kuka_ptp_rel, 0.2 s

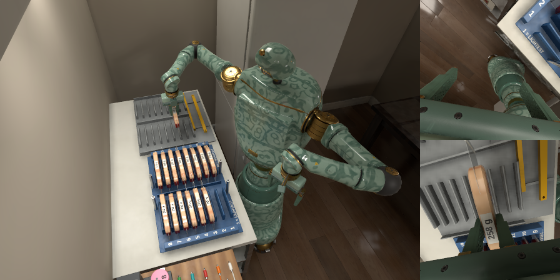R joints 78 104 -74 131 -120 105 -65, 279 -445 172, 0 0 -100, -86 51 0, 22. L joints 112 68 -90 131 145 -120 105, 343 275 245, 0 0 -100, 0 -100 0, 110. Torso joints 371. Base. Camera 940 475 1131, -49 -48 -72, -70 71 0

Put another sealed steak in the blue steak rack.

R: PTP_REL {A1 0.05, A2 -7.30, A3 4.62, A4 2.07, A5 -1.87, A6 6.37, A7 6.08}
R: GRIP(16.7)
